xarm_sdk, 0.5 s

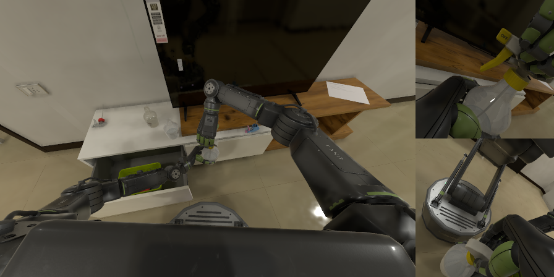R 437 0 617, 0 0 -100, -98 20 0, 22, tips 15 28 125, 21 64 126, 4 66 126, -13 64 122, -27 72 110. L 440 -6 491, 13 -93 -34, -99 -14 1, 68, tips 14 -5 124, 21 -88 125, 4 -88 125, -13 -87 122, -28 -89 109. Base. Camera 93 4 1140, 57 2 -82, 4 -100 0
right.set_servo_cartesian([437.3, -0.2, 616.7, 179.9, 0.0, -101.5])
right.set_gripper_position(197)
right.move_thumb(14.9, 27.5, 124.5)
right.move_index(21.0, 63.9, 125.9)
right.move_middle(4.3, 65.6, 125.6)
right.move_ring(-12.8, 63.9, 122.0)
right.move_little(-27.4, 71.7, 109.7)
left.set_servo_cartesian([439.9, -5.5, 491.3, 178.8, -70.3, -81.1])
left.set_gripper_position(604)
left.move_thumb(14.5, -4.7, 124.4)
left.move_index(20.9, -88.0, 125.2)
left.move_middle(3.9, -87.9, 125.4)
left.move_ring(-12.7, -87.2, 121.9)
left.move_little(-27.7, -89.3, 109.2)
base.move(0.0, 0.0, 0.0)

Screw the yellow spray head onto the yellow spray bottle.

right.set_servo_cartesian([437.3, -0.3, 616.7, 179.9, 0.0, -101.6])
right.set_gripper_position(23)
right.move_thumb(14.8, 32.7, 123.9)
right.move_index(21.1, 56.4, 124.5)
right.move_middle(4.3, 59.2, 124.9)
right.move_ring(-12.8, 52.3, 121.2)
right.move_little(-27.5, 59.2, 108.7)
left.set_servo_cartesian([439.9, -5.5, 491.5, 178.9, -70.2, -81.1])
left.set_gripper_position(472)
left.move_thumb(16.0, -30.1, 122.4)
left.move_index(21.0, -75.0, 125.1)
left.move_middle(3.9, -80.6, 124.3)
left.move_ring(-12.5, -83.8, 121.9)
left.move_little(-27.4, -89.6, 109.1)
base.move(0.0, 0.2, 0.0)
